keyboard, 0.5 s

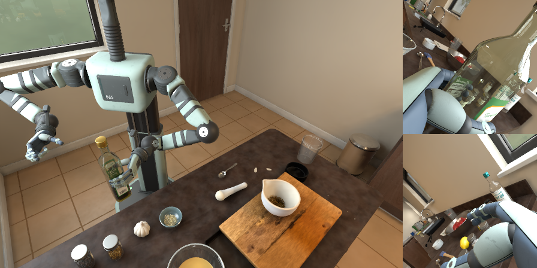R -502 528 557, 85 -1 -53, -53 1 -85, 72, tips 13 -3 105, 20 82 105, 5 82 106, -8 34 56. L -301 609 522, -87 5 -49, -49 0 87, 55, tips 12 -5 105, 17 -74 105, 3 -72 105, -11 -74 102. Camera 794, 2 62 78, 100 -3 0

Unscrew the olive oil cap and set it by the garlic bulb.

R> a1 x1 L> a103 f41 w6 k1 q1 j1 x15
